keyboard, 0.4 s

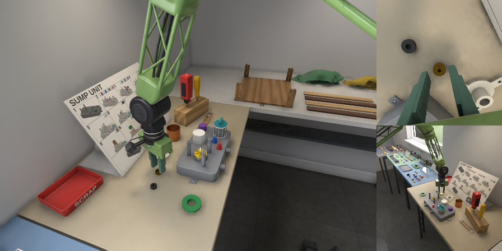R -111 526 558, 0 100 0, -73 0 69, 32. Camera 546, -1 53 85, 100 2 0

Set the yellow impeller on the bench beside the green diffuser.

> d19 r71 w4 e9 x6
